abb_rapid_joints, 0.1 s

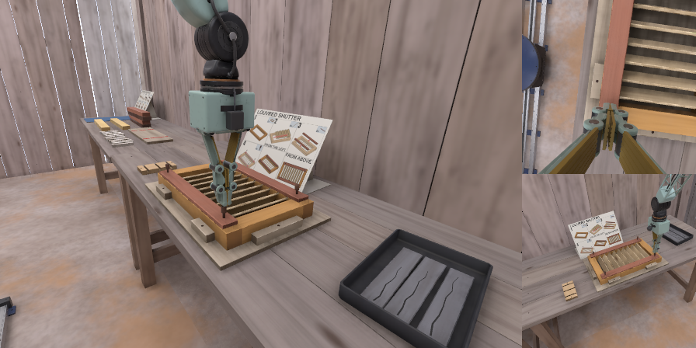R joints 5 44 101 0 34 -95, 814 -65 120, 0 0 -100, 100 0 0, 0. Torso joints 195. Camera 526 -575 388, 58 74 -34, 79 -61 3
MoveAbsJ [4.9,44.5,101.5,0.4,34.2,-95.2], vmax, fine, tool0;
g_MoveTo 0.0;
Set_torso [194.6];

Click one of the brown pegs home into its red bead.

MoveAbsJ [4.7,44.5,101.6,-0.2,33.9,-94.5], vmax, fine, tool0;
g_MoveTo 0.2;
